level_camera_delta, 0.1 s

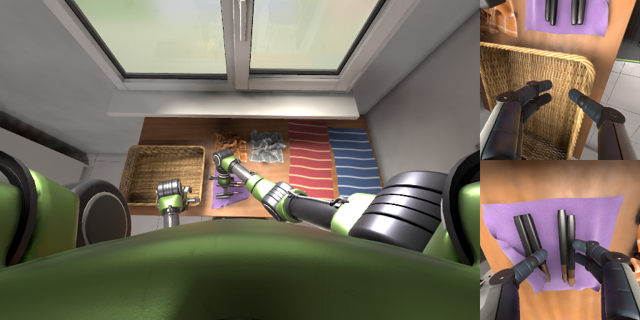R -75 979 234, 0 100 0, 0 0 100, 38, tips 0 -28 145, 12 27 146, -12 27 146. L -255 886 154, 0 93 37, 0 37 -93, 24, tips 0 22 145, 12 -20 146, -12 -20 146. Base. Head 0 69. Camera 1027, 0 93 36, 100 0 0

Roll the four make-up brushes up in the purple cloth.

R497495476500496500501t500500500i500501500m500500500 L500500500500500500501t500500500i500500500m500500500 B500500500
